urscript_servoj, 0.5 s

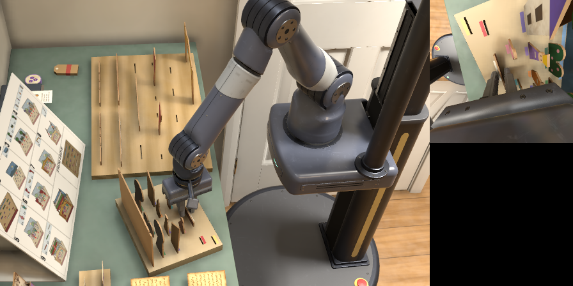R joints -30 44 95 0 41 102, 431 214 40, 0 0 -100, 95 31 0, 16. Torso joints 498. Base. Camera 561 1105 1283, -14 -66 -74, -99 14 6
servoj([-0.5217, 0.7642, 1.6619, 0.0025, 0.7181, 1.7724])
rq_move(218)
set_torso([0.498])
set_base([0.000, 0.000, 0.0000])

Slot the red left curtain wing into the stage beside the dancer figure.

servoj([-0.4603, 0.6343, 1.6844, -0.0001, 0.8207, 1.7301])
rq_move(204)
set_base([0.000, 0.000, -0.0002])
